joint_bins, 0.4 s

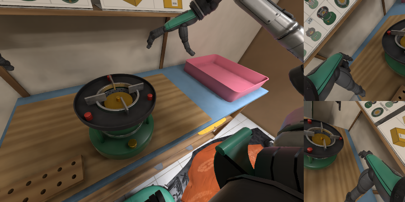R joints 124 78 -89 102 113 -79 -19, 476 -310 297, 0 0 -100, 69 72 0, 96, tips 15 -36 106, 21 130 107, 4 130 108, -13 131 105, -30 123 86. L joints 131 63 -95 117 92 -75 37, 477 170 297, 0 0 -100, -94 34 0, 72, tips 15 12 123, 15 -106 124, 6 -43 74, -10 -40 66, -21 -39 60. Torso joints 220. Base. Head -29 37. Camera 141 -40 453, 60 -38 -70, -47 -88 7

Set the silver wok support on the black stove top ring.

done
